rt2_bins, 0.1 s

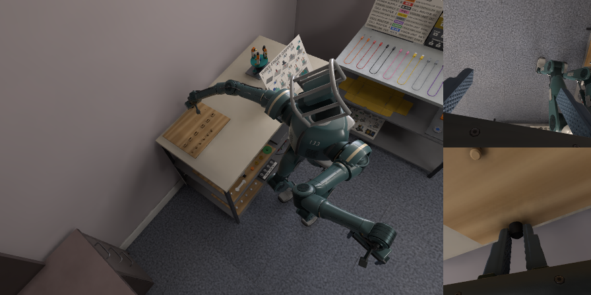R 276 -852 28, -1 -50 -87, 100 -4 1, 17. L 314 475 397, 0 0 -100, 0 -100 0, 110. Base. Camera 714 412 1548, -21 -48 -85, -77 62 -15

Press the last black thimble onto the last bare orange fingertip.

0 122 129 136 129 127 126 231 128 128 128 128 128 128 0 128 128 128
